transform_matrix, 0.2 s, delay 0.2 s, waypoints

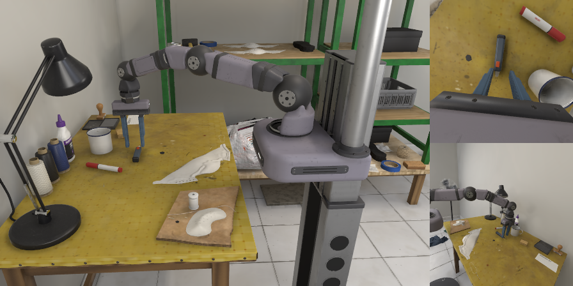R 565 -281 31, -1 7 -100, 100 2 -1, 46. Camera 317 886 563, -4 -91 -42, -100 5 0
matrix: -0.017 1.000 -0.006 0.565 0.997 0.018 0.072 -0.281 0.073 -0.005 -0.997 0.031; gripper: 0.046

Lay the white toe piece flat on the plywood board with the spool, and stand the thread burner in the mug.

matrix: -0.017 1.000 0.002 0.557 0.997 0.017 0.076 -0.275 0.076 0.004 -0.997 0.035
